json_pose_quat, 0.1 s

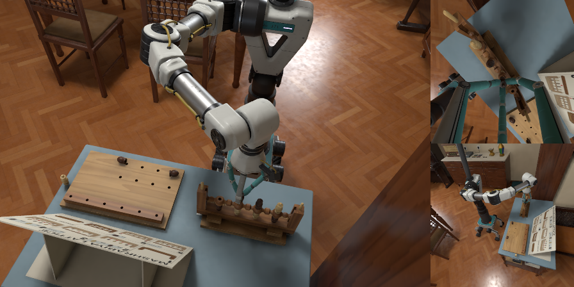R 653 -32 958, 2 0 -100, 39 -92 1, 9, tips 0 -10 198, 12 7 199, -7 5 199. Base. Camera 1143 -52 1758, -63 -8 -77, -18 98 5
{"arm": {"position": [0.653, -0.032, 0.958], "rotation": [0.004, 0.980, 0.198, 0.008], "gripper": 0.009, "thumb": [0.000, -0.010, 0.198], "index": [0.012, 0.007, 0.199], "middle": [-0.007, 0.005, 0.199]}, "base": [0.000, 0.000, 0.000]}

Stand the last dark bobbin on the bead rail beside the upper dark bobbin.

{"arm": {"position": [0.651, -0.033, 0.948], "rotation": [0.013, 0.980, 0.197, 0.017], "gripper": 0.000, "thumb": [0.001, -0.002, 0.196], "index": [-0.002, -0.003, 0.193], "middle": [0.002, 0.003, 0.196]}}
